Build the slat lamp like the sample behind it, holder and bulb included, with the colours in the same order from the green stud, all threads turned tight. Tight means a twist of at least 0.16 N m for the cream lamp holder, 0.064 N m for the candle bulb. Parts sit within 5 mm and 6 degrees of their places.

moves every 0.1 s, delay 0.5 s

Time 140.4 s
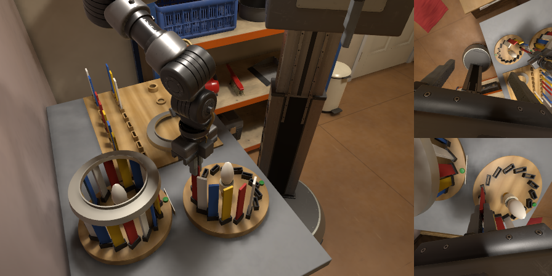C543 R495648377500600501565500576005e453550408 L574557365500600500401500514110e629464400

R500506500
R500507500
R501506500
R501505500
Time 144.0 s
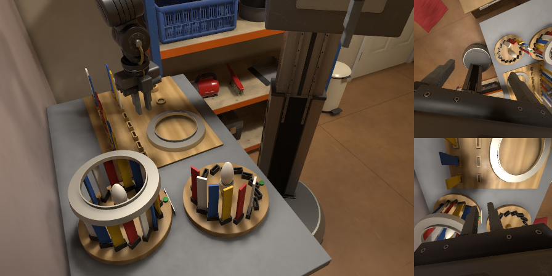C543 R456631422500600500577500563020e429542468 L574557365500600500401500514110e630464400

R455499550500506501500e516482539
R456500550500505501500e515490532
R457503551500505501500e513493525
R457505550500505501500e510496518
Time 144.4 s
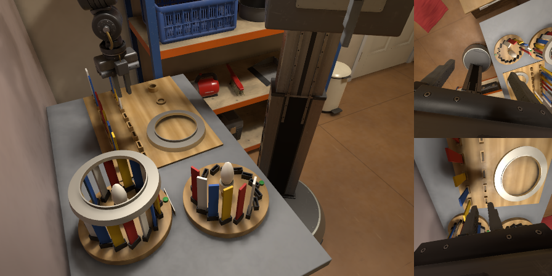C543 R438632443501600500583499556020e433543496 L574556365500600500401500514110e630464400

R457509551500504500500
R457512549500502500500
R459516547
R465522540
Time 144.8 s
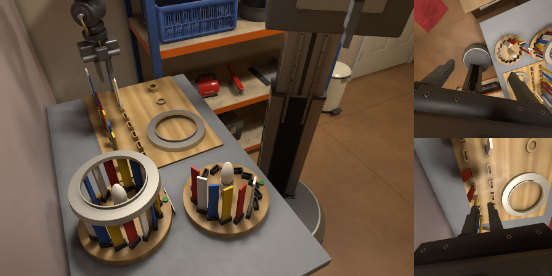C543 R420631463500600500587500549020e439535512 L575556365500600500401500514110e630464400

R473525532
R484525519
R492520508
R498511501
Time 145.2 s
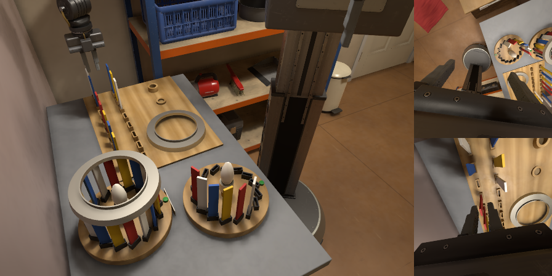C543 R402636484501600500589500545020e442534518 L574557365500600500401500514110e630464400

hold
hold
hold
hold
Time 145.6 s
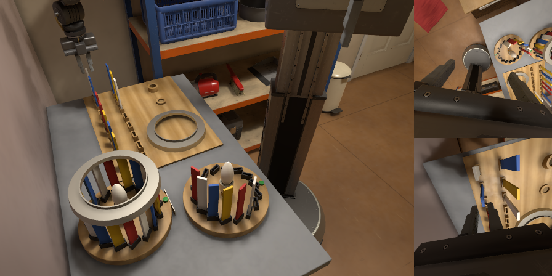C543 R393645495501600500589500545020e440538513 L574557365500600500401500514110e630464400

hold
hold
R501501500
hold
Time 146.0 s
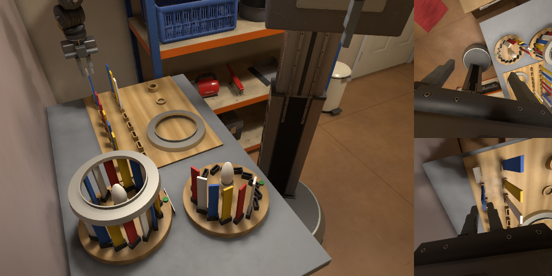C543 R392647495500600500589500545020e439539512 L575557365500600500401500514110e630464400

hold
hold
R500508499
R500516499
R500521499
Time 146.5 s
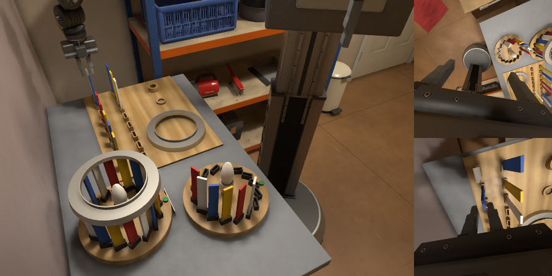C543 R392647495500600500589500545020e439539512 L574557365500600500401500514110e629464400

R500520501e498515495
R500515500e500511496
R500509500500500501480
R501504501
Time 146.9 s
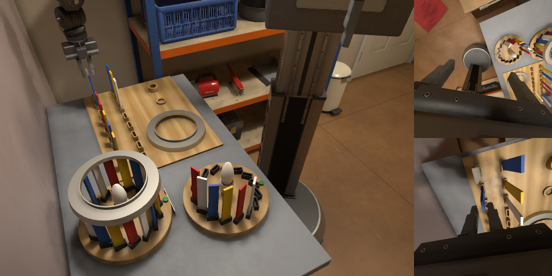C543 R393649495500600500589500545020e439540511 L575557365500600500401500514110e629464400

R501502500
hold
hold
hold
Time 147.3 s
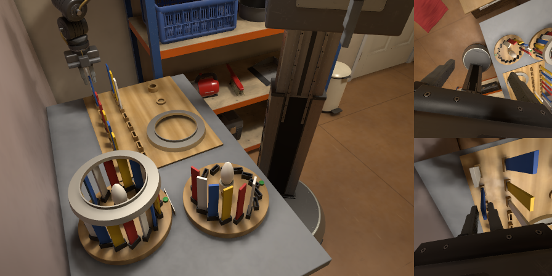C543 R392657495500600500589500545020e438545509 L574557365500600500401500514110e629464400

hold
hold
R500489500
R501478499
